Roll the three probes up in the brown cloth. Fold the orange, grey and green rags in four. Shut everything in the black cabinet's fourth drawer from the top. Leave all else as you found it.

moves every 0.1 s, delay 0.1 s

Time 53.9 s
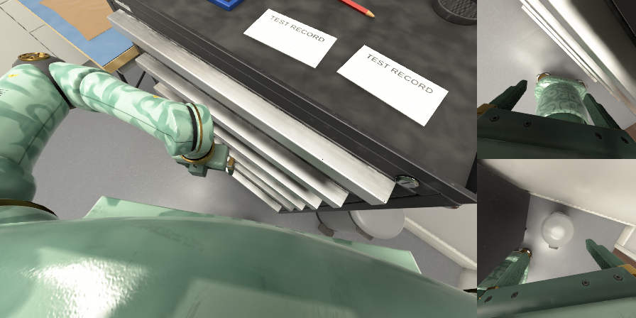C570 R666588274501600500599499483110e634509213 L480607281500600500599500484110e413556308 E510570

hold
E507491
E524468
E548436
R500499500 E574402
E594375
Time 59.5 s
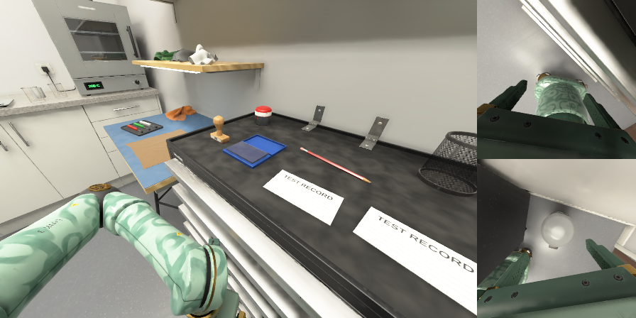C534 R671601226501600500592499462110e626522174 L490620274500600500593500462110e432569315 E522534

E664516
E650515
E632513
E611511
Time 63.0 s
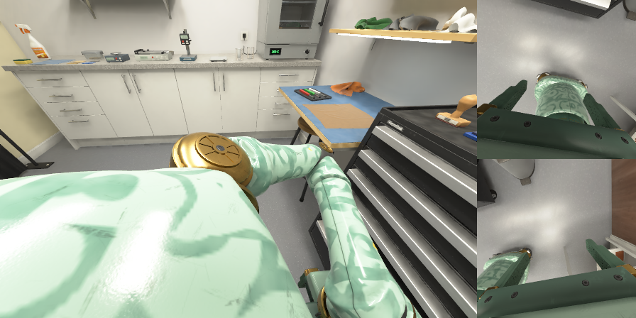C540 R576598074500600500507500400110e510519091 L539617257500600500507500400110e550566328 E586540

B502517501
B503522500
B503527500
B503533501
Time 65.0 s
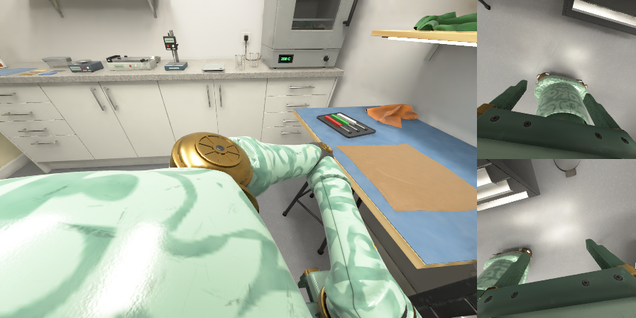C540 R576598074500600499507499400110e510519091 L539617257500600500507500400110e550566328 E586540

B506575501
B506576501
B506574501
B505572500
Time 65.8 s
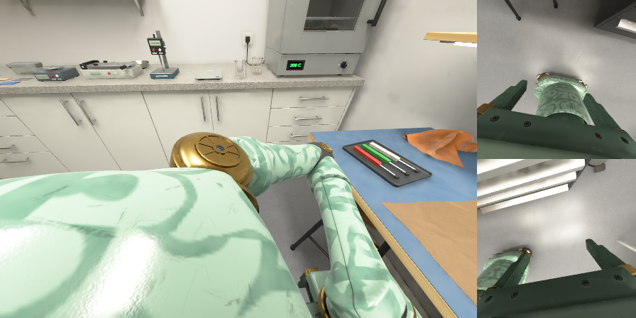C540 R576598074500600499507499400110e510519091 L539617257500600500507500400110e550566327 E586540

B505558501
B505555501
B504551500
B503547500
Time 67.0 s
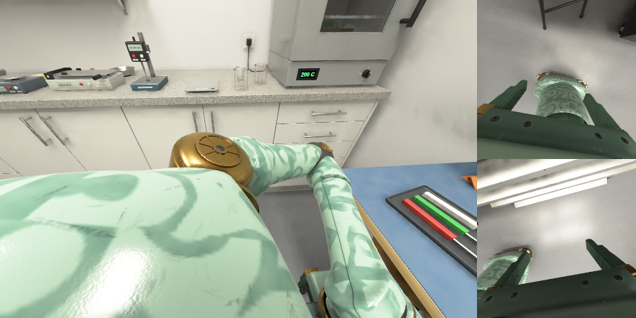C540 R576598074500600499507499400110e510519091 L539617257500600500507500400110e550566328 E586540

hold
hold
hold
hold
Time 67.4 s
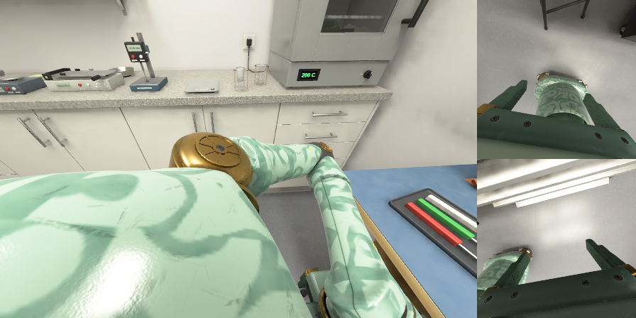C540 R576598074500600499507499400110e510519091 L539617257500600500507500400110e550566328 E586540

hold
R499497500 L500498500
R499494500e499494500 L499494500e501485500
R499489500e499490500 L499489500e501475500
R499485500500500499500e499487500 L499485500500500499500e498471500
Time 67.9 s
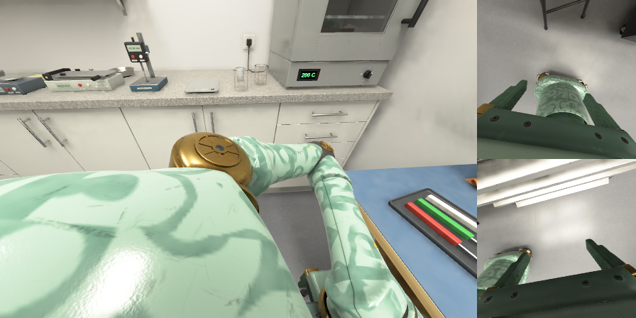C540 R577598074500600499507499400110e510519091 L539617257500600500507500400110e551565328 E586540

R499482500e499484500 L500483500e496470501
R499478500e499481501 L500479500e494467501
R499475500e499478501 L499475500e494464501
R499472499e499476502 L499472500e494462500
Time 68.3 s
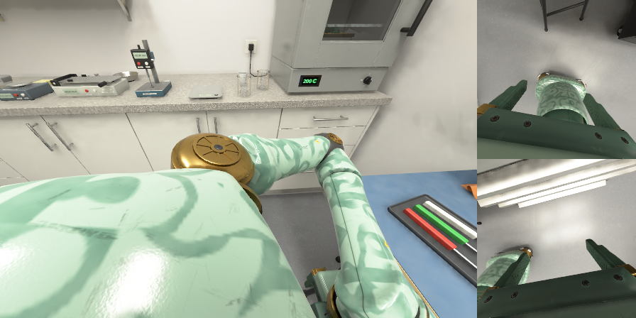C540 R581598074501600499507499400110e514520092 L544617257501600500507500400110e554559328 E586540

R499474500e499476502 L500474500e493465500
R499476500e499477502 L500476501e492468501
R499478500e500478502 L499478501e492471500
R500477499e500477502 L499478500e493472500
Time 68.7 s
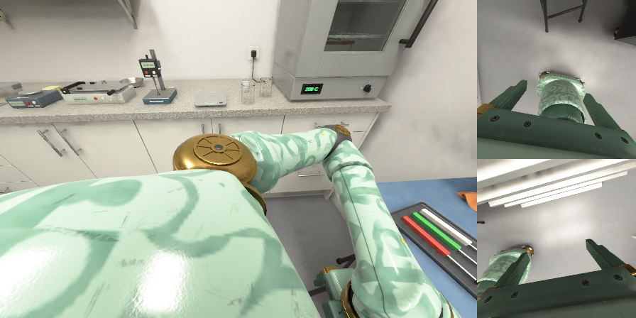C540 R586597074501600499507499400110e519519093 L549616257501600500507500400110e556554329 E586540

R500479500e501478503 L500480500e493474499
R500481500e501479503 L500481500e493476499
R499480500e501478503 L500480500e493475499
R499478500e501476503 L499479500e493474499
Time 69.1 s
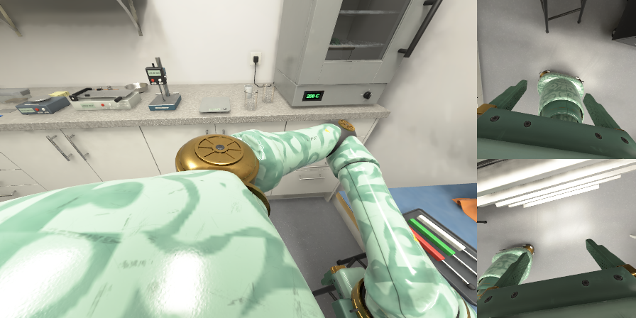C540 R590597075501600499507499400110e524519094 L554616258501600500507500400110e558551329 E586540

R499478500e501477503 L499479500e493474499
R500480500e501478503 L499480500e493476499
R500479499e502477504 L500479500e493474499
R500478500e502476504 L500479500e493474499
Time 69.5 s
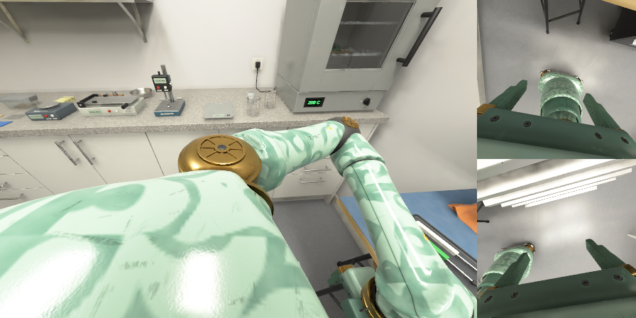C540 R595597075501600499507499400110e529518096 L558616258501600500507500400110e559549329 E586540

R499477500e501475504 L500477500e493473499
R499477500e501475504 L499477500e494473499
R500478500e502476504 L499478500e494473499
R500479500e502477504 L500479501e494474499
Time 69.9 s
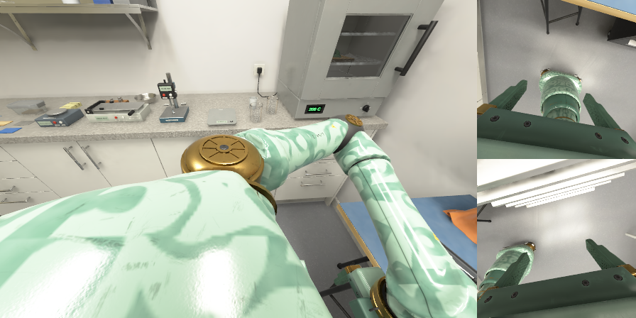C540 R599597075501600500507500400110e534518098 L562617258501600500507500400110e560548329 E586540

R500477500e502476504 L500477500e494473499
R500475500e501475504 L499475500e495472499
R499476500e502477504 L499477500e495474499
R500478500e502478504 L500478500e495475499
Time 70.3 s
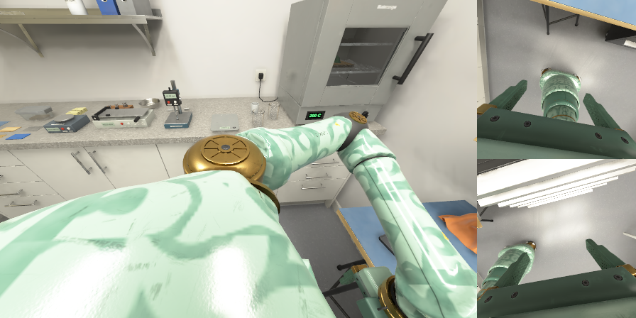C540 R603598075501600500507500400110e539517100 L565617258501600500507500400110e562546328 E586540

R500480500e502479504 L500480500e495476499
R500479500e502478504 L500479500e496475499
R500478500e502478504 L500479501e496475499
R499480500e502479504 L500480501e496476499
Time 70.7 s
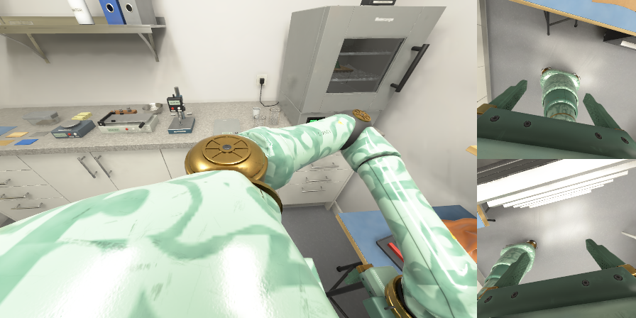C540 R606598076501600500507500400110e543517102 L569617259501600500507500400110e563544328 E586540

R500480500e502480504 L500480500e497477498
R500481500e502481504 L499480500e497478498
R500480500e503480504 L500480500e497477498
R499482500e503480504 L500482500e497477498
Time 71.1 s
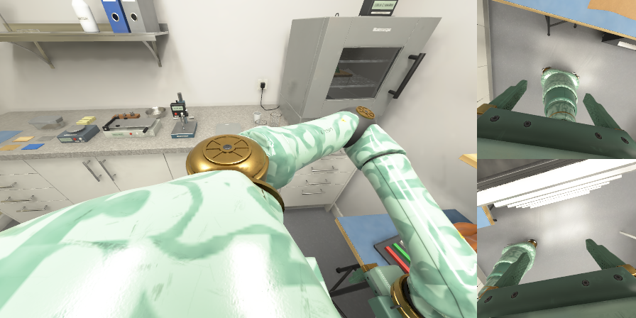C540 R608598076501600500507500400110e546517104 L571617259501600500507500400110e563543328 E586540

R499485500e504483504 L499486500500500501500e498480497
R500489500e504486503 L499489500e498484498
R500494500e503491503 L500493500e498489500
R500497500e502496502 Le500494499
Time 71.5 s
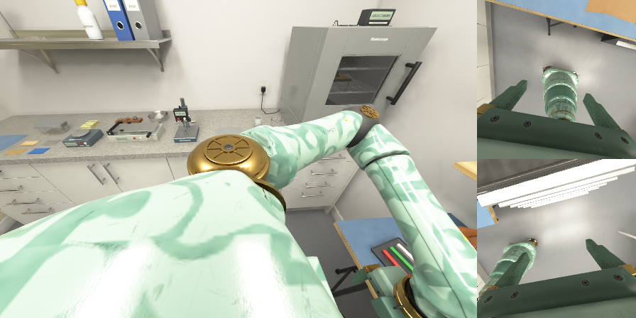C540 R610600076501600500507500400110e549518106 L573619259500600500507500400110e564542327 E586540

R499499500500501501500e502500502
hold
hold
hold
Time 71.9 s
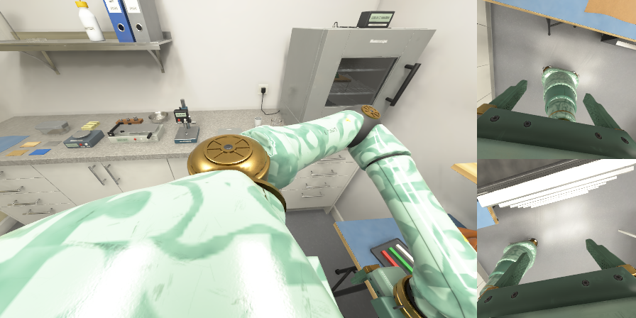C540 R610601076500600500507500400110e550518106 L573619259500600500507500400110e565542327 E586540

E497499
E484499
E459497
E428496
E397494
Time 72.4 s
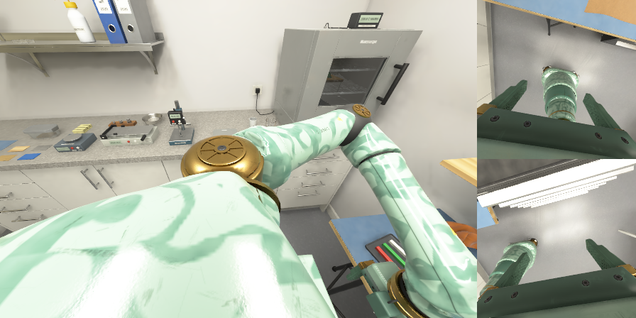C540 R619601082500600500512500401110e557518109 L571619263500600500513500401110e559542330 E583540

E371493
E351491
E340491
E339490
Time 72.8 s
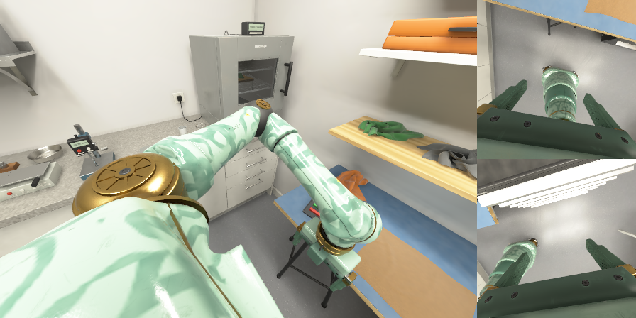C538 R673601156500600500558500419110e606518150 L545620292500600500559500419110e502543345 E554538

E346491
E364492
E388494
E420495
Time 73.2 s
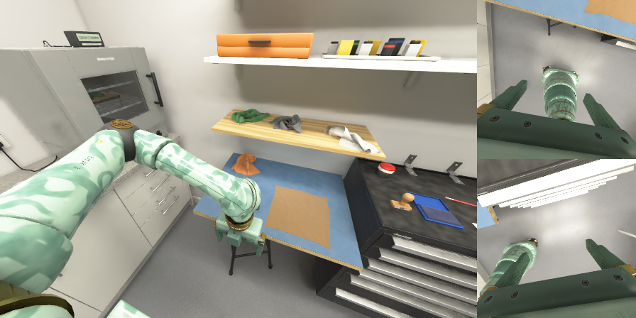C536 R679602277500600500596500472110e630519231 L495621305500600500596500472110e428543321 E516536

E453497
hold
hold
hold
